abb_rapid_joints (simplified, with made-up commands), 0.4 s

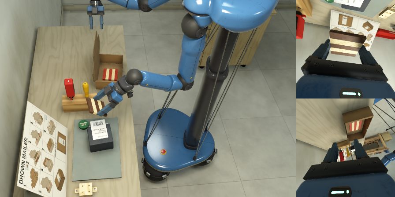R joints 8 40 60 38 -112 -95, 619 -168 226, -16 60 -79, -99 -15 8, 50. L joints 33 -9 132 3 -73 -10, 454 445 276, 67 38 -64, -42 90 10, 89. Torso joints 835. Base. Camera 184 1304 1463, 3 -62 -78, -99 -14 7
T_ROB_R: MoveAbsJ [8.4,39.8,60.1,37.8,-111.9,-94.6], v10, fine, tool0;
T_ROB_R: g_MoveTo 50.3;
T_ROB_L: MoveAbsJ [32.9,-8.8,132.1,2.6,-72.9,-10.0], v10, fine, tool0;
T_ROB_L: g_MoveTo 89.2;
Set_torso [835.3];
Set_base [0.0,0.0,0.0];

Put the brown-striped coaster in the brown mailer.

T_ROB_L: MoveAbsJ [15.2,-15.5,138.7,-0.2,-74.8,-0.2], v400, fine, tool0;
T_ROB_L: g_MoveTo 83.2;
Set_base [0.0,0.1,0.0];
